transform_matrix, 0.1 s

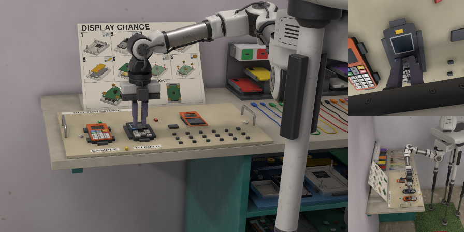R 707 86 46, -1 0 -100, -46 -89 0, 14. Base. Camera -525 1120 633, 68 -65 -33, -68 -73 3
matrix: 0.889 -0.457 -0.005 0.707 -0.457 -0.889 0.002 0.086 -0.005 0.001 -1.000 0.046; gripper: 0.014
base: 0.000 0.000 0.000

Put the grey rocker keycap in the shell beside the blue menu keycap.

matrix: 0.885 -0.465 -0.005 0.707 -0.465 -0.885 0.002 0.086 -0.005 0.001 -1.000 0.041; gripper: 0.009
